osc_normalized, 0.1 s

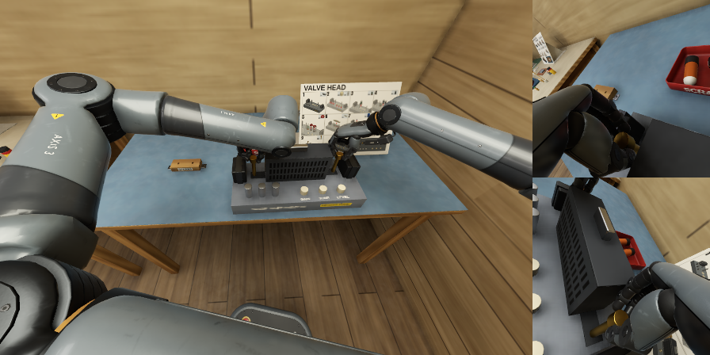R 632 -149 948, 1 -1 -100, 51 86 0, 20, tips 17 28 124, 25 65 124, 6 64 125, -13 40 66. L 561 140 948, 1 0 -100, -35 -94 0, 20, tips 17 -28 124, 25 -65 125, 6 -65 125, -13 -40 67. Camera 128 14 1357, 65 12 -75, 19 -98 0

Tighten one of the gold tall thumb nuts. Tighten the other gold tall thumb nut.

[0.002, -0.007, -0.004, -0.003, -0.004, -0.145, 0.95, 0.007, 0.081, -0.030, -0.007, -0.041, -0.006, 0.000, -0.041, -0.012, 0.002, 0.000, -0.014, 0.001, -0.003, 0.004, 0.005, -0.004, -0.152, 0.96, 0.005, -0.083, -0.030, -0.006, 0.045, -0.012, 0.000, 0.044, -0.017, 0.001, 0.000, -0.020]
